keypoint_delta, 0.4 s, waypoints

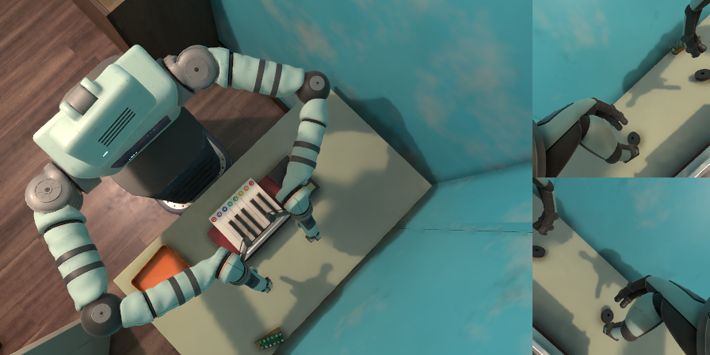R -3 1115 -150, 7 100 6, 70 0 -71, 34, tips 12 16 105, 21 63 106, 6 63 105. L 130 1115 -16, -7 100 -7, -70 1 71, 34, tips 12 -17 105, 20 -62 105, 5 -63 105. Base. Camera 1208, 1 99 13, 100 -1 0

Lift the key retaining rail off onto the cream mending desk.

R469500552513495521519496515t500499500i500499500m500500500 L449499533485496480479497486t500500500i500500500 B500500500
